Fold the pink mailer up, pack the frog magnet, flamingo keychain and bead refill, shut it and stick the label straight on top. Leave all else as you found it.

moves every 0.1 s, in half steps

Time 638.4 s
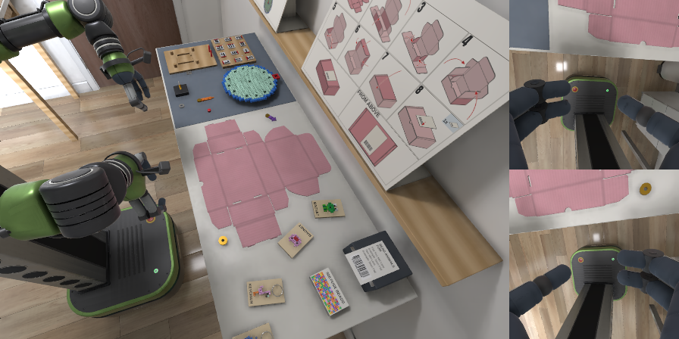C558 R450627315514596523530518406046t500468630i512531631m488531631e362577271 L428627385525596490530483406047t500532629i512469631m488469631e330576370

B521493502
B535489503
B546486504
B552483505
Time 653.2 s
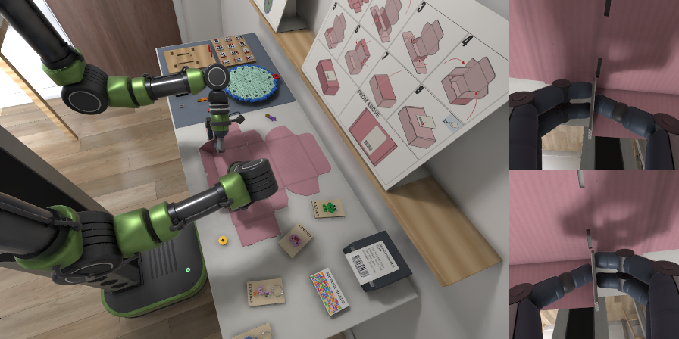C558 R492671331478597492532500405000t500493627i512507631m488507629e431613280 L475671381478597492533500406000t500506627i512491631m488492629e395613382

R531524514489500532500 L531528510489502532500
R528528513490498529500i500488492 L530530508490500529500
R525532510490500527500 L525534506490500527500
R520532510494500520500 L520534504492500521500
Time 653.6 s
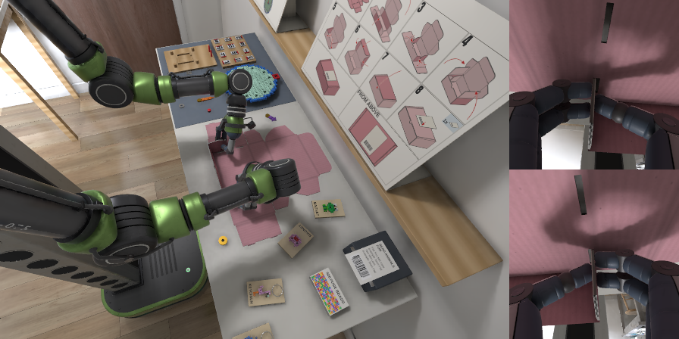C558 R497676333461591486533499405000t500493627i512507631m488507629e446610287 L479675382460591487532500405000t500506627i512491631m488492629e411611386

R512522507497500512500 L512524501495500513500t500489494i500512491
R504512505 L504514500
R499504503501500502500
hold
